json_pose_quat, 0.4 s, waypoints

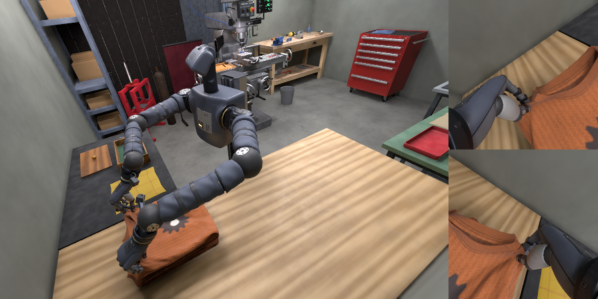R 623 114 926, -4 13 -99, 97 -22 -6, 0, tips 14 36 125, 19 51 126, 4 51 125, -13 47 122, -28 49 109. L 666 330 925, -9 -10 -99, -97 22 7, 0, tips 16 -36 124, 22 -50 126, 9 -52 126, -13 -48 122, -28 -49 110. Base. Camera 622 798 1576, -49 -64 -59, -75 66 -10
{"right": {"position": [0.623, 0.114, 0.926], "rotation": [0.063, -0.782, -0.620, -0.028], "gripper": 0.000, "thumb": [0.014, 0.036, 0.125], "index": [0.019, 0.051, 0.126], "middle": [0.004, 0.051, 0.125], "ring": [-0.013, 0.047, 0.122], "little": [-0.028, 0.049, 0.109]}, "left": {"position": [0.666, 0.330, 0.925], "rotation": [0.068, 0.623, -0.780, 0.012], "gripper": 0.000, "thumb": [0.016, -0.036, 0.124], "index": [0.022, -0.050, 0.126], "middle": [0.009, -0.052, 0.126], "ring": [-0.013, -0.048, 0.122], "little": [-0.028, -0.049, 0.110]}, "base": [0.000, 0.000, 0.000]}

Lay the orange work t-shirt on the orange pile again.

{"right": {"position": [0.627, 0.113, 0.918], "rotation": [0.068, -0.777, -0.625, -0.022], "thumb": [0.018, 0.058, 0.117], "index": [0.019, 0.037, 0.120], "middle": [0.005, 0.046, 0.123], "ring": [-0.013, 0.047, 0.121]}, "left": {"position": [0.674, 0.327, 0.918], "rotation": [0.070, 0.629, -0.774, 0.006], "thumb": [0.021, -0.078, 0.101], "index": [0.018, -0.025, 0.113], "middle": [0.005, -0.039, 0.119], "ring": [-0.012, -0.047, 0.121]}, "base": [0.000, 0.000, 0.001]}
